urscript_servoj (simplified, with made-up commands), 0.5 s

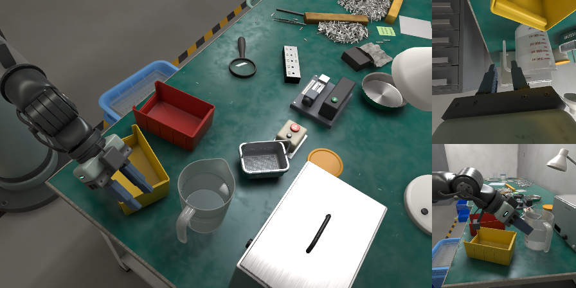R joints 90 95 130 137 15 -49 -25, 91 -921 155, 19 -72 -67, 95 31 -7, 32. Camera -47 -1211 777, 44 36 -82, 70 -71 6
servoj([1.5704, 1.6510, 0.130, 0.137, 0.2534, -0.8477, -0.4314])
rq_move(169)

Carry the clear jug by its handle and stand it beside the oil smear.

servoj([1.5721, 1.6335, 0.133, 0.139, 0.2839, -0.7995, -0.3232])
